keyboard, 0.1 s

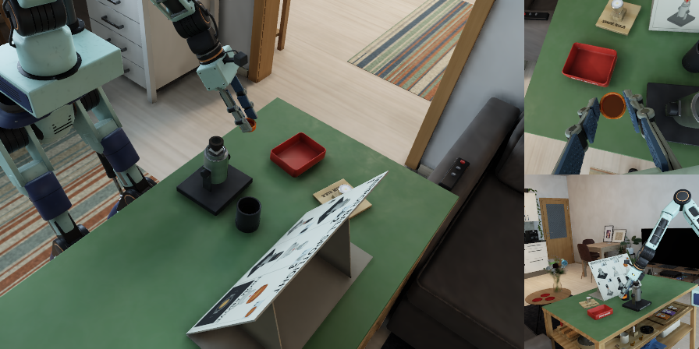R 30 774 936, 51 85 -15, -27 0 -96, 41. Base. Camera 1670, 6 72 69, 100 -9 0

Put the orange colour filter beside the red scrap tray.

> d2 f22 w4 q1 x9
